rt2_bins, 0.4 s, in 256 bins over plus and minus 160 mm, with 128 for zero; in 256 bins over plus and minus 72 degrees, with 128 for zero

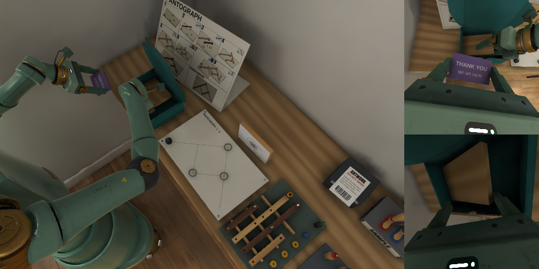R 561 10 73, 31 35 -88, -25 -87 -43, 95. L 483 127 186, 63 -31 -71, -45 -90 0, 87. Base. Camera 267 -565 955, 31 30 -90, 60 -79 -6

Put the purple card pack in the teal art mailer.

0 127 125 105 115 132 127 36 128 128 128 128 128 128 75 128 128 128
